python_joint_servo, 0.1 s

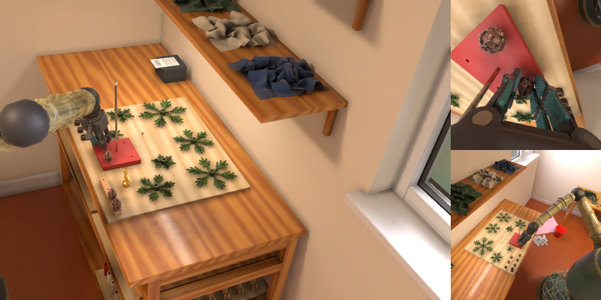R joints 122 19 58 111 -75 -44 23, 675 125 888, 18 30 -94, -86 51 0, 28. Torso joints 513. Camera 699 -1456 2084, 21 77 -61, 98 -18 12
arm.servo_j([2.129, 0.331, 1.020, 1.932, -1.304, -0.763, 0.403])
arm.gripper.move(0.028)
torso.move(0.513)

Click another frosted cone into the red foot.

arm.servo_j([2.125, 0.327, 1.013, 1.932, -1.312, -0.757, 0.408])
arm.gripper.move(0.000)
